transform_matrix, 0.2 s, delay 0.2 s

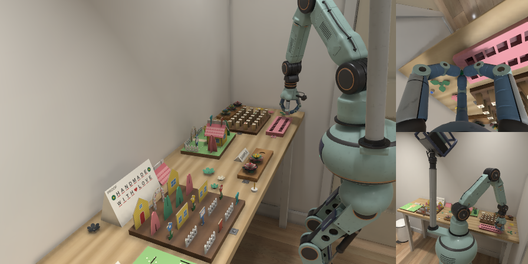R 278 -328 44, 0 -8 -100, 87 50 -3, 8, tips 0 -12 133, 10 6 132, -11 6 133. Base. Camera -3 1241 616, 43 -81 -39, -89 -45 -5
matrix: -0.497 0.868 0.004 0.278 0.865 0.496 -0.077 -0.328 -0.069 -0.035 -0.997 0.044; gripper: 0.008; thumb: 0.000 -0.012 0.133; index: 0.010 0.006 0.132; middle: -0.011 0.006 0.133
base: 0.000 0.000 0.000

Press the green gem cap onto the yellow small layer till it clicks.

matrix: -0.497 0.868 0.001 0.286 0.866 0.496 -0.056 -0.226 -0.049 -0.027 -0.998 0.056; gripper: 0.000; thumb: 0.000 -0.009 0.131; index: 0.008 0.005 0.130; middle: -0.007 0.004 0.130
